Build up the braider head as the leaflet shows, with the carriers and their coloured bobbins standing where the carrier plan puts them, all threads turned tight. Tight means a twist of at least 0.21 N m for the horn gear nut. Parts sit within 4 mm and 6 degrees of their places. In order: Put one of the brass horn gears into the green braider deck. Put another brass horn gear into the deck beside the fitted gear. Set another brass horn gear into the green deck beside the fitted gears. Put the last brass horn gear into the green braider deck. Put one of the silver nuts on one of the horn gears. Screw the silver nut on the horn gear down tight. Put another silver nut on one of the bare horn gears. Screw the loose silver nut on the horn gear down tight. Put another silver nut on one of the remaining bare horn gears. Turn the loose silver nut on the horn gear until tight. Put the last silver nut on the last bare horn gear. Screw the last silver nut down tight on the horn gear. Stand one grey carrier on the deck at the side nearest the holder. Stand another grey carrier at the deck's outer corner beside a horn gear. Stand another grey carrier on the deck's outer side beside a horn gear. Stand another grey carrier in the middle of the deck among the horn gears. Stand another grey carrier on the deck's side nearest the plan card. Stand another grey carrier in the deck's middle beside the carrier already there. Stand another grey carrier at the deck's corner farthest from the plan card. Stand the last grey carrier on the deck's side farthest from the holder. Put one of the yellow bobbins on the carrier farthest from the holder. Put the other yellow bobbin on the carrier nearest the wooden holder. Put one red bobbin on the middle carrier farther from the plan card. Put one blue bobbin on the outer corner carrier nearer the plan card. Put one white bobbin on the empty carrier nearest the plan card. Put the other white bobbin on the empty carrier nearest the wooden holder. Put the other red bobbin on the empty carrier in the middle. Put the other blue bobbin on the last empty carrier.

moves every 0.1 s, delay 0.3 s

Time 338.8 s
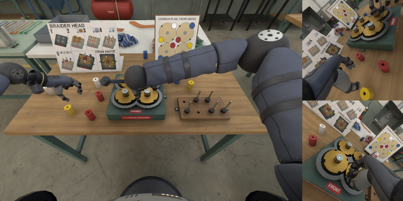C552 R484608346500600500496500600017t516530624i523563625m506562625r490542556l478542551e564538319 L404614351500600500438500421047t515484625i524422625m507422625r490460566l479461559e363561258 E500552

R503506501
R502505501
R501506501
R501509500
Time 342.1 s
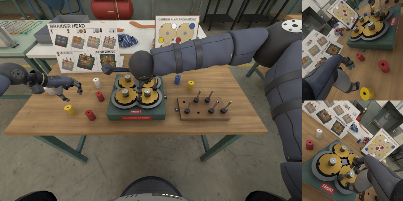C552 R489596347498600500496499600044t515517625i524577625m506576625r491540566l479539559e571532317 L404614351500600500438500421047t515484625i524422625m507422625r490460566l479461559e364561258 E500552

R553513507e544507480
R553513506e542507477
R553513506500501499500
R553513507
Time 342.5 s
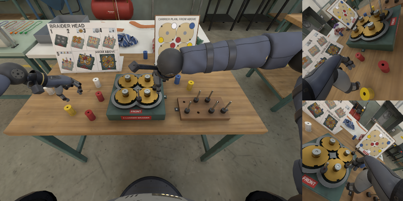C552 R509598350498600500496500600044t515517625i524577625m506576625r491540566l479539559e590534310 L404614351500600500438500421047t515484625i524422625m507422625r490460566l479461559e363561258 E500552

R553513507
R552514506
R550513506500500499500e529507470
R543515505e519505477
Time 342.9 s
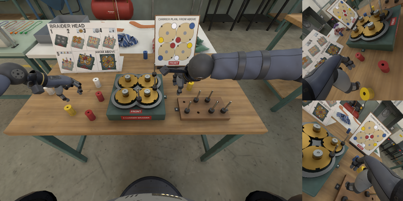C552 R533603353499600500497500600044t515517625i524577625m506576625r491540566l479539559e608538299 L404614351500600500438500421047t515484625i524422625m507422625r490460566l479461559e363561258 E500552

R533517505
R521520503
R511522501
R504521501
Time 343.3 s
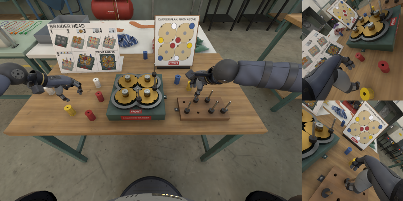C552 R554610356499600500496500600044t515517625i524577625m506576625r491540566l479539559e621541287 L404614351500600500438500421047t515484625i524422625m507422625r490460566l479461559e363561258 E500552

R501518500
R499513500
R499508500
hold
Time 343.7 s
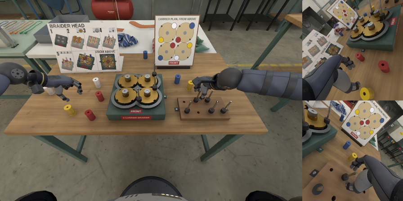C552 R560620356500600500496500600044t515517625i524577625m506576625r491540566l479539559e623547285 L404614351500600500438500421047t515484625i524422625m507422625r490460566l479461559e363561258 E500552

hold
hold
hold
R500503500t500504500i500496500m500496500
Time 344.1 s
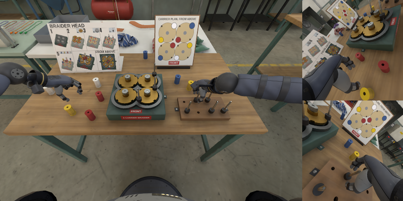C552 R560623356500600500497500600044t515517625i524577625m506576625r491540566l479539559e622548285 L404614351500600500438500421047t515484625i524422625m507422625r490460566l479461559e363561258 E500552

R501507499i500495500m500495500
R501511499t500505500m500495500
R500514500t500505500i500495500m500495500
R500513500t500505500i500496500m500495500e497503504
R500509500t500505500i500496500m500495500
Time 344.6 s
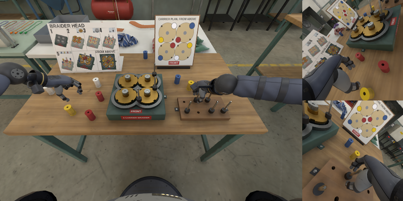C552 R560625356500600500496500600037t515520625i524573625m506573625r491540566l479539559e622548285 L404614351500600500438500421047t515484625i524422625m507422625r490460566l479461559e363561258 E500552

R500505499t500505500i500495500m500495500
Rt500505500m500495500
Rt499505500i500495500m500495500
Rt499501500i500495500m500499500
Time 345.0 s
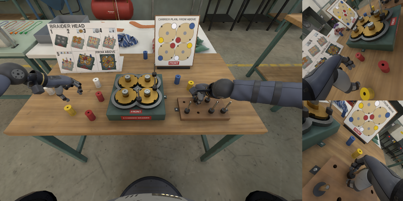C552 R560630356500600500497500600026t515526625i524568625m506567625r491540566l479539559e621550287 L404614351500600500438500421047t515484625i524422625m507422625r490460566l479461559e363561258 E500552

Rt500503499i500499500m500498499
Rt501512496i499496498m500494497r500500499l500500499
Rt502520493i499493497m500490496r500500497l500500497
Rt502518494l501500497
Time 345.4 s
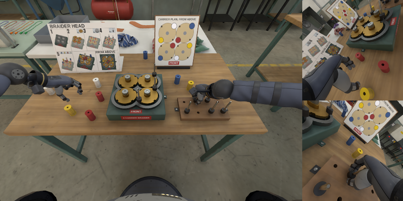C552 R560630356500600500497500600021t515528625i524564626m506564626r491540566l479539559e621551287 L404614351500600500438500421047t515484625i524422625m507422625r490460566l479461559e363561258 E500552

Ri499492498r499500497
Rt501516495r499500497l501501497
Rt501517495i498491498m499490496
Ri498491497r500500497
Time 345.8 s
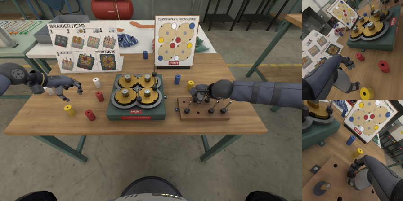C552 R560630356500600500497500600018t516531624i524564625m507564625r491540563l479539557e621551287 L404614351500600500438500421047t515484625i524422625m507422625r490460566l479461559e363561258 E500552

R500496500t501518494r500501497l500500498
R500492500i499490497l500500498
R499486500t501519494m500490496r500501497l500500498
R498480500l500501498
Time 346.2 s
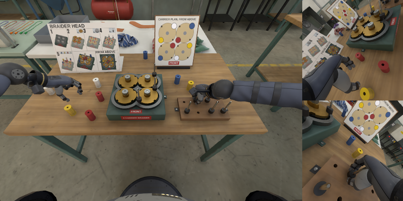C552 R560630356500600500497500600018t516530624i524564625m506563625r490540560l479540554e621551287 L404614351500600500438500421047t515484625i524422625m507422625r490460566l479461559e363561258 E500552

R495470501t501521493i498490497m500489495r500501498
R491462502t502523492i498489496m499488495
R486457503r500501499l500501499e494478505
R483453504r500501499
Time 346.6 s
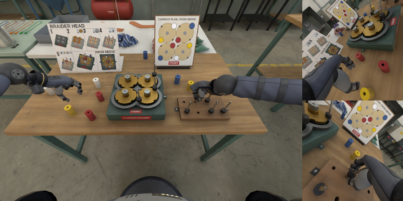C552 R560623356500600500497500600018t516530624i524564625m506563625r490541557l479540552e622548286 L404614351500600500438500421047t515484625i524422625m507422625r490460566l479461559e363561258 E500552

R482450504l500501500
R481451504
R479455504
R475459505e482477514
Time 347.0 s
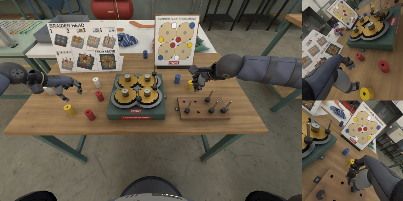C552 R554603358500600500497500600017t516530624i524563625m505563625r490542556l478542551e620539287 L404614351500600500438500421047t515484625i524422625m507422625r490460566l479461559e363561258 E500552

R468469507e476479519
R461480509e469484524
R455491510e464489527
R451496511
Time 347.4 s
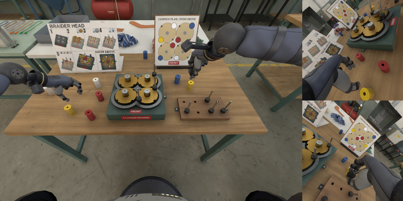C552 R543585360500600500497500600017t516530624i524563625m505562625r490543556l478542551e614531291 L404614351500600500438500421047t515484625i524422625m507422625r490460566l479461559e363561258 E500552

R449500511
R449500511
R450502511e454498521
R453507510e455499517
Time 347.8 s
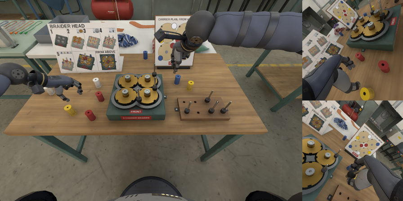C552 R523581364500600500497500600017t516530624i524563625m505562625r490543556l478542551e600526303 L404614351500600500438500421047t515484625i524422625m507422625r490460566l479461559e363561258 E500552

R458516509
R463526508
R469536507
R473540506
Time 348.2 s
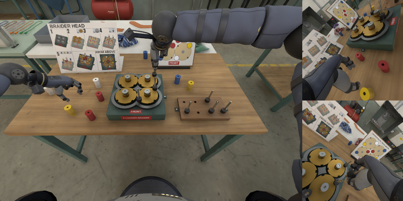C552 R501583369500600500497500600017t516530624i524563625m505562625r490543556l478542551e579525312 L404614351500600500438500421047t515484625i524422625m507422625r490460566l479461559e364561258 E500552

R478537504e475520507
R483531503e481515504
R490521502
R495511501
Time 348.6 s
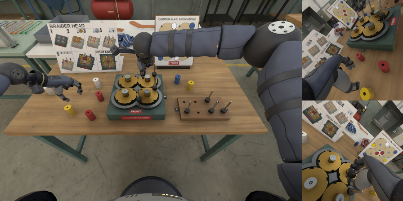C552 R488599372500600499497501600017t516530624i524563625m505562625r490543556l478542551e565534318 L404614351500600500438500421047t515484625i524422625m507422625r490460566l479461559e363561258 E500552

R499504500
hold
hold
hold
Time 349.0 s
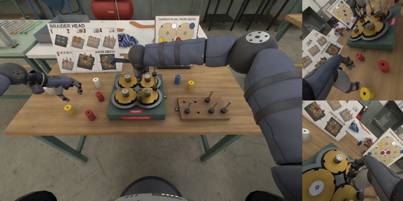C552 R484608373500600500497500600017t516530624i524563625m505562625r490543556l478542551e558540319 L404614351500600500438500421047t515484625i524422625m507422625r490460566l479461559e363561258 E500552

R501500500
R501502501499500500500
R501505501
R500507500499500501500
R501507501
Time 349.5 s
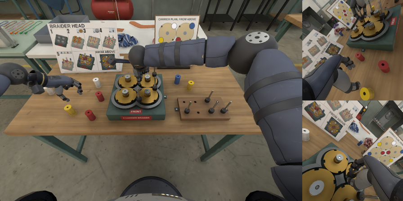C552 R484608373500600500497500600017t516530624i524563625m505562625r490543556l478542551e559540319 L404614351500600500438500421047t515484625i524422625m507422625r490460566l479461559e363561258 E500552

R502505502
R502504501
R502505500
R501508500t501523492i498488496
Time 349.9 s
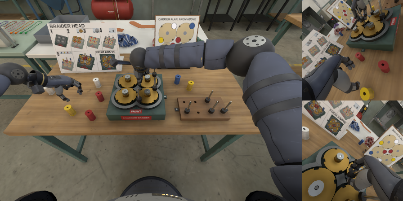C552 R484611374499600498497502600017t516530624i524563625m505562625r490543556l478542551e559542319 L404614351500600500438500421047t515484625i524422625m507422625r490460566l479461559e363561258 E500552

R501511500
R501509500
R501506500
hold
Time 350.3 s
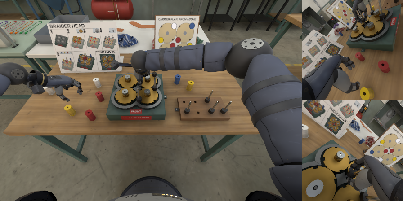C552 R485614374499600499497501600017t516530624i524563625m505562625r490543556l478542551e559543320 L404614351500600500438500421047t515484625i524422625m507422625r490460566l479461559e363561258 E500552

hold
hold
Rt500518495i498491498m500492497
Rt500506498i499497499m500497499
Rt500499500i500501500m500501500
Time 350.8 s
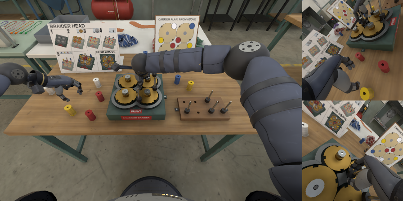C552 R485616374499600499497501600017t516530624i524563625m505562625r490543556l478542551e559545320 L404614351500600500438500421047t515484625i524422625m507422625r490460566l479461559e363561258 E500552

Rt500498500i500502500m500502500
R500502500499500500500t500498500i500504500m500504500
Rt500497500i500505500m500505500
Rt500489499i500514500m500514500r500500503l500498504
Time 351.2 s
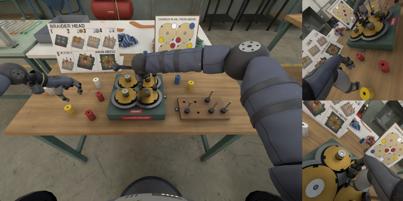C552 R485616374499600499497501600020t516528624i524564625m505563625r490543556l478542551e559545320 L404614351500600500438500421047t515484625i524422625m507422625r490460566l479461559e363561258 E500552

R500501500t500490500i500516501m501516501r500499504l500499503
Rt500493500i500516501m501515501r500498507l501498506
Ri500511500m501510500r500499504l500500503
Rm501506500r499501504l500500503
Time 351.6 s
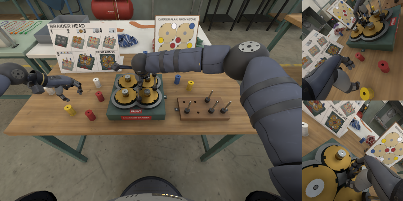C552 R485616374499600498497502600040t515519624i524574625m506574625r490542558l478541553e558545320 L404614351500600500438500421047t515484625i524422625m507422625r490460566l479461559e363561259 E500552

Rr500500502l500500502
R500501500i500500501m500501501r500500502
R500498500i500498501m500499501
R500493500i500497501r500499501l501500501
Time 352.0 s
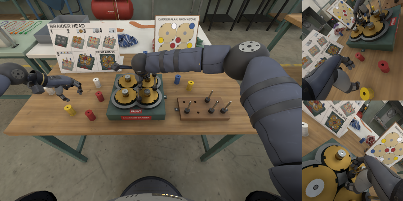C552 R485616374499600498497502600051t515517624i524584625m507582624r490542563l478540557e558545320 L404614351500600500438500421047t515484625i524422625m507422625r490460566l479461559e363561258 E500552

R500481500i500494500m500496501r500499501e501487499
R500469500i500494500m500496500e502480498
R502460499m500496500r500500501l500499501e505477497
R506457498r500500501
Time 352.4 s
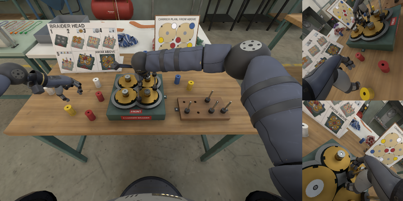C552 R485614374499600498497502600050t515517624i524582626m507581625r490541565l478540559e559545320 L404614351500600500438500421047t515484625i524422625m507422625r490460566l479461559e363561258 E500552

R517462497
R528471495
R540482493
R548490491500500500500e545489487
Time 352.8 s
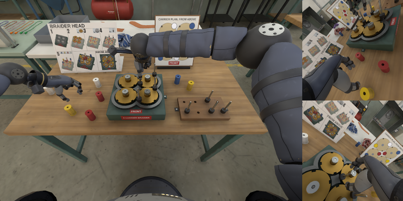C552 R487597374499600498497502600045t515517624i524577626m507577625r490540566l478539560e561535319 L404614351500600500438500421047t515484625i524422625m507422625r490460566l479461559e364561258 E500552

R552494490
R552495489500500499500
R552496490
R553497491e545500475
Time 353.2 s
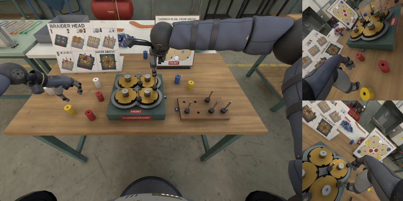C552 R505590370499600499497501600045t515517624i524577626m507577625r490540566l478539560e577529314 L404614351500600500438500421047t515484625i524422625m507422625r490460566l479461559e363561258 E500552

R553501491e543502473
R551505490e540506472
R549513490e536509472
R548519491500500499500
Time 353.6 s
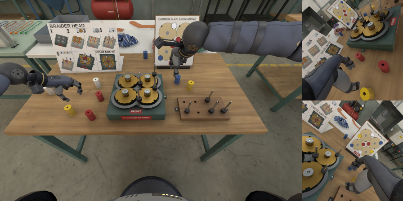C552 R528588366500600499497501600045t515517624i524577626m507577625r490540566l478539560e598529305 L404614351500600500438500421047t515484625i524422625m507422625r490460566l479461559e363561258 E500552

R546523491
R545526491
R545528492501500500500
R544528492
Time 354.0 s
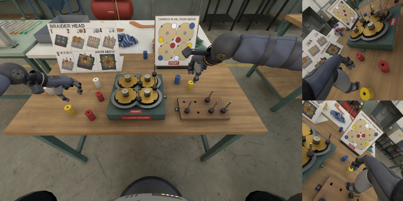C552 R552596361500600499497501600045t515517624i524577626m507577625r490540566l478539560e618535289 L404614351500600500438500421047t515484625i524422625m507422625r490460566l479461559e363561258 E500552

R537527493e516512476
R528526495e510507483
R517525497
R508524499
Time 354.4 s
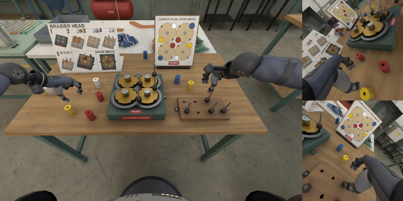C552 R569607358500600500497500600045t515517624i524577626m507577625r490540566l478539560e626542279 L404614351500600500438500421047t515484625i524422625m507422625r490460566l479461559e363561258 E500552

R502521499
R500518499
R500512500
R500508500
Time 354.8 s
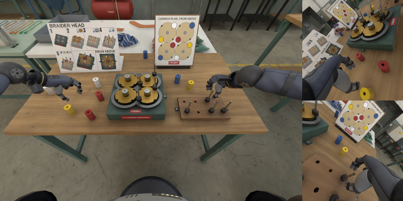C552 R576617357500600500497500600045t515517624i524577626m507577625r490540566l478539560e629544274 L404613351500600500438500421047t515484625i524422625m507422625r490460566l479461559e363561258 E500552

hold
hold
hold
R500503499t500505500i500494500m500495500
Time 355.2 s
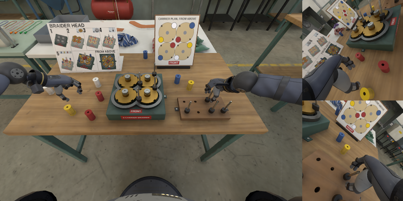C552 R576622357500600500497500600045t515517624i524577626m507577625r490540566l478539560e628547276 L404613351500600500438500421047t515484625i524422625m507422625r490460566l479461559e363561258 E500552

R500507499
R500512499i500494500m500495500
R500515499t500504500i500494500m500495500
R500514500t500504500i500494500m500495500
R500510500t500504500i500494500m500495500
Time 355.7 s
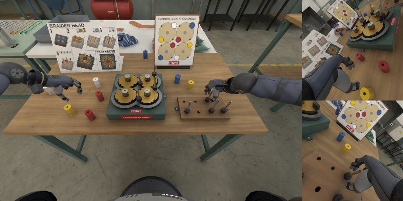C552 R576623356500600500496500600038t515520624i524573626m507573625r490540566l478539560e628547276 L404613351500600500438500421047t515484625i524422625m507422625r490460566l479461559e363561258 E500552

R500505500t499505500i500493500m500495500
Rt499505500i500493500m500495500
Rt500505500i500493500m500495500
Rt500500499i500499499m500494500
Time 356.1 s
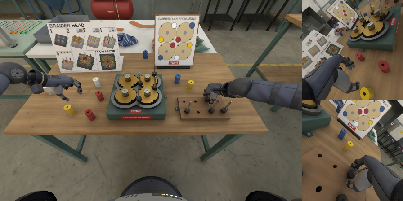C552 R576629356500600500496500600027t516524625i524566626m507567625r490540566l478539560e628550277 L404613351500600500438500421047t515484625i524422625m507422625r490460566l479461559e363561258 E500552

Rt501509498i499493498m500496498r500500499l501500499
Rt502519494i498489496m499493496r500500497l501500497
Rt503526491i497486495m499490494
Rt502518495i498490497m499493497r500500497
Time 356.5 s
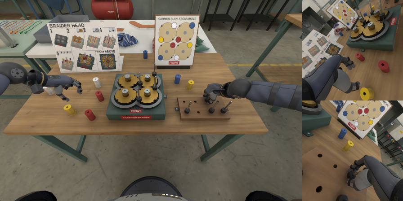C552 R576629356500600500497500600021t515527625i524562627m507563626r490540566l478539560e628550277 L404613351500600500438500421047t515484625i524422625m507422625r490460566l479461559e363561258 E500552

Ri498490496r500500497l501500497
Ri498489496
Rt502518495m500492497r500500497
Rr500500497l500500498
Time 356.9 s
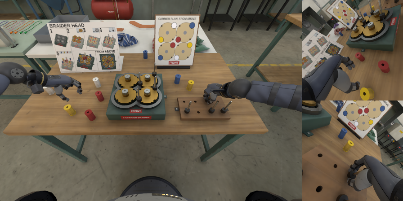C552 R576630356500600500497500600018t515529624i524561626m506563625r490540563l479539557e628550277 L404613351500600500438500421047t515484625i524422625m507422625r490460566l479461559e363561258 E500552

R500497500t502519494l500500498
R500493500i498488496r500501497
R499486500m500491496l500501498
R498479500t502520494e500490499
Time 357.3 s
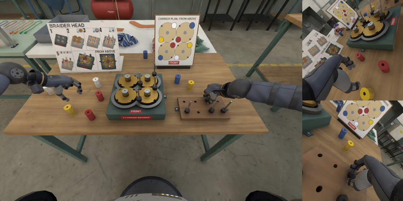C552 R576630356500600500497500600018t515529624i524561626m506563625r490540560l479539554e628550277 L404613351500600500438500421047t515484625i524422625m507422625r490460566l479461559e363561258 E500552

R493471502i497488496r499501499
R487464505t503521493l500501499
R480460507t503523492i497487495m499489495r499501499
R476457509i497486495r500502499
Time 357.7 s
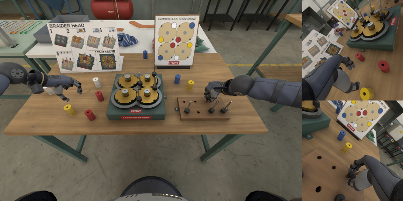C552 R575625356500600500497500600018t515529624i525561626m506563625r491541557l479540552e628548276 L404614351500600500438500421047t515484625i524422625m507422625r490460566l479461559e363561258 E500552

R474456509l500501500e488481516
R473456510e485476517
R471460511
R467467512
